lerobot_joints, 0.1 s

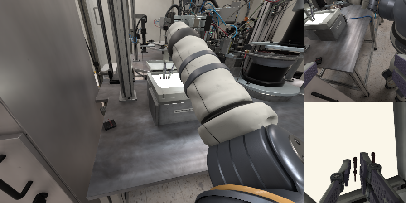R joints 144 36 -72 34 53 -81 -2, 405 -677 163, 22 -12 -97, 89 44 15, 16. L joints 156 54 67 104 -9 -71 95, 317 80 298, -28 -81 -51, -85 45 -25, 120. Torso joints 388. Camera 108 -75 391, 47 -71 -52, -83 -55 0
{"right_j1.pos": 144.1, "right_j2.pos": 35.8, "right_j3.pos": -71.8, "right_j4.pos": 33.7, "right_j5.pos": 53.0, "right_j6.pos": -81.5, "right_j7.pos": -1.9, "right_grip.pos": 13, "left_j1.pos": 155.9, "left_j2.pos": 54.4, "left_j3.pos": 67.0, "left_j4.pos": 104.2, "left_j5.pos": -8.6, "left_j6.pos": -71.3, "left_j7.pos": 95.1, "left_grip.pos": 100, "t1.pos": 387.7}

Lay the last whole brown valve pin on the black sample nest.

{"right_j1.pos": 143.6, "right_j2.pos": 35.8, "right_j3.pos": -71.3, "right_j4.pos": 34.1, "right_j5.pos": 53.1, "right_j6.pos": -81.0, "right_j7.pos": -1.9, "right_grip.pos": 13, "left_j1.pos": 155.9, "left_j2.pos": 54.3, "left_j3.pos": 67.0, "left_j4.pos": 104.0, "left_j5.pos": -8.6, "left_j6.pos": -71.4, "left_j7.pos": 95.0, "left_grip.pos": 100, "t1.pos": 387.7}
